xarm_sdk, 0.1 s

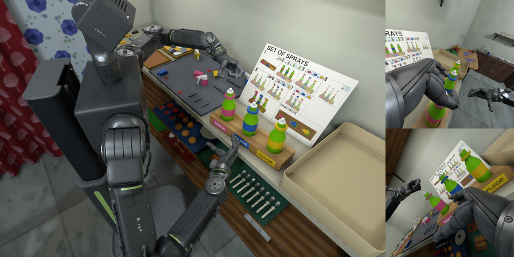R 375 -72 937, -14 99 0, 99 14 0, 81, tips 13 -10 103, 18 89 104, 3 90 105, -11 90 102, -24 88 86. L 460 118 1069, -33 -81 -49, -92 40 -4, 24, tips 13 -14 91, 13 -65 91, 5 -36 62, -8 -33 54, -18 -33 47. Base. Camera 181 -604 1569, 12 69 -71, 98 -21 -4
right.set_servo_cartesian([375.2, -72.0, 936.7, -35.0, -89.9, -46.9])
right.set_gripper_position(850)
right.move_thumb(12.6, -10.4, 103.3)
right.move_index(17.7, 89.0, 104.3)
right.move_middle(3.3, 89.6, 105.3)
right.move_ring(-10.5, 89.9, 102.2)
right.move_little(-23.6, 87.9, 85.7)
left.set_servo_cartesian([460.4, 117.5, 1068.9, -175.4, -60.8, -117.3])
left.set_gripper_position(253)
left.move_thumb(13.2, -13.9, 90.9)
left.move_index(13.3, -64.7, 91.4)
left.move_middle(5.5, -36.3, 61.8)
left.move_ring(-8.1, -33.4, 54.0)
left.move_little(-18.2, -32.8, 47.2)
base.move(0.0, 0.0, 0.0)

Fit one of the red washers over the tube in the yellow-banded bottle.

right.set_servo_cartesian([375.1, -71.8, 936.7, -59.0, -89.9, -22.9])
right.move_thumb(12.5, -10.3, 103.3)
right.move_index(17.8, 89.0, 104.3)
left.set_servo_cartesian([440.6, 152.3, 1064.4, -172.4, -51.4, -125.3])
left.set_gripper_position(251)
left.move_thumb(12.8, -14.0, 91.0)
left.move_index(13.3, -64.7, 91.3)
left.move_middle(5.5, -36.3, 62.1)
left.move_ring(-8.1, -33.3, 55.6)
left.move_little(-18.2, -32.8, 47.8)
